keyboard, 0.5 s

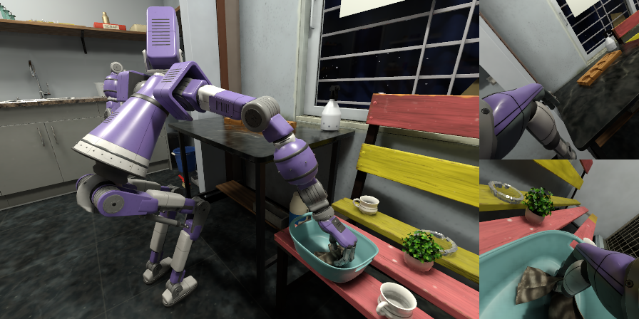R 295 524 537, 0 100 0, 69 0 -73, 0, tips 14 39 125, 21 51 126, 4 51 125, -13 48 122. L -560 48 1429, 31 94 14, -85 35 -40, 88, tips 15 5 125, 21 -98 126, 4 -98 125, -12 -99 122. Base. Camera 551, -1 33 94, 100 3 0

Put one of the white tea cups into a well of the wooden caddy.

R> z44 thumb -2 -40 8 index 0 35 3 middle -1 26 2 ring 1 22 -2
